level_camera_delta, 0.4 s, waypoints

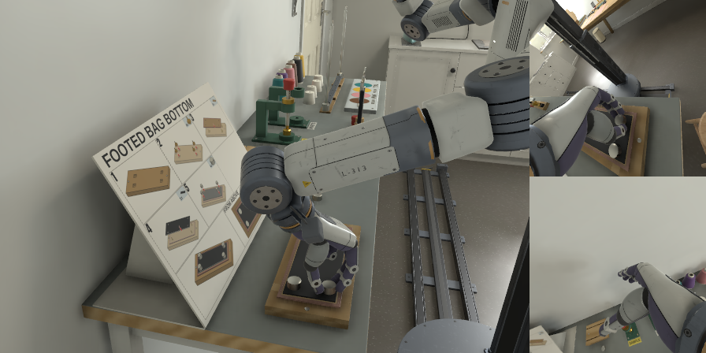R 118 56 1393, -53 57 -62, -71 11 70, 96, tips 15 -12 123, 21 106 124, 4 106 125, -13 107 122, -28 104 102. L 108 472 597, 0 100 0, -92 0 -39, 18, tips 14 -31 124, 23 -63 125, 6 -64 125, -10 -43 56, -22 -42 51. Base. Camera 515, 1 43 90, 100 -2 0

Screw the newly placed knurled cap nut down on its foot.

R500500499500500500500 L501500499500393500505t500503500i500497500m500498500r500501502l501500501
